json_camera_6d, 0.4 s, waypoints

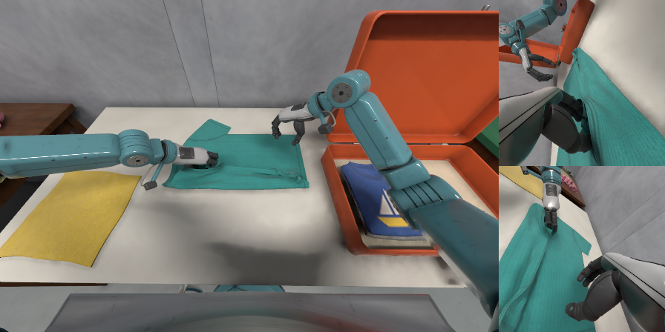R 119 -91 544, 0 58 81, -82 -47 34, 45, tips 14 17 124, 22 77 126, 4 77 125. L -159 -8 580, 0 18 98, -99 17 -3, 38, tips 15 -21 124, 21 -73 125, 4 -74 125. Base. Head 0 54. Camera 492, 0 -58 -81
{"right": {"position": [0.119, -0.091, 0.544], "rotation": [-0.579, 0.664, -0.474, -0.815, -0.469, 0.340], "gripper": 0.045, "thumb": [0.014, 0.017, 0.124], "index": [0.022, 0.077, 0.126], "middle": [0.004, 0.077, 0.125]}, "left": {"position": [-0.159, -0.008, 0.580], "rotation": [0.171, 0.969, -0.179, -0.985, 0.169, -0.028], "gripper": 0.038, "thumb": [0.015, -0.021, 0.124], "index": [0.021, -0.073, 0.125], "middle": [0.004, -0.074, 0.125]}, "base": [0.000, 0.000, 0.000], "head": [0.001, 0.951]}

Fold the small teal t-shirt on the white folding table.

{"right": {"position": [0.119, -0.091, 0.544], "rotation": [-0.574, 0.667, -0.475, -0.819, -0.465, 0.336], "gripper": 0.045, "thumb": [0.015, 0.017, 0.124], "index": [0.021, 0.075, 0.126], "middle": [0.004, 0.076, 0.125]}, "left": {"position": [-0.159, -0.008, 0.580], "rotation": [0.171, 0.969, -0.178, -0.985, 0.169, -0.027], "gripper": 0.000, "thumb": [0.017, -0.046, 0.119], "index": [0.021, -0.055, 0.121], "middle": [0.004, -0.062, 0.123]}, "base": [0.000, 0.000, 0.000], "head": [-0.001, 0.950]}
